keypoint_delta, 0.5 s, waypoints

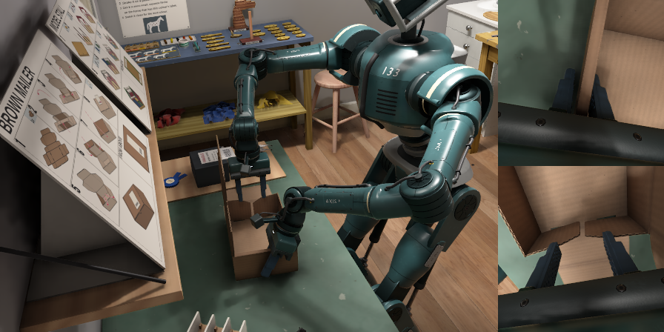R -61 799 1155, 0 100 -2, -99 0 -16, 56. L -32 858 914, -45 88 -13, -12 9 99, 18. Base. Camera 884, -4 52 85, 100 9 0

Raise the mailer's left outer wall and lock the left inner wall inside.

R500518500504499506495500504 L500506492499499503498504522 B500500500
